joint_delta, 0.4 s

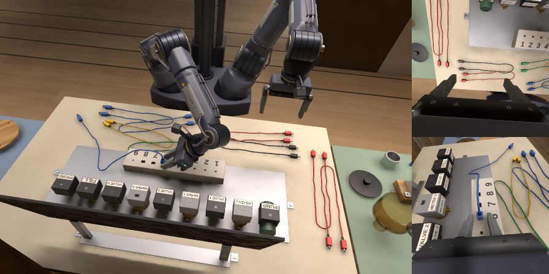R joints -37 70 -10 57 -43 94 134, 540 -49 65, 0 -71 -70, -100 0 0, 31. L joints -9 7 -11 92 -19 82 1, 411 301 233, 0 0 -100, -1 -100 0, 110. Torso joints 474. Base. Camera 1046 137 797, -65 -7 -75, -14 99 3

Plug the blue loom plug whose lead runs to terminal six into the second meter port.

R499445522513530496485500 L500500500501500500500500 B500500500
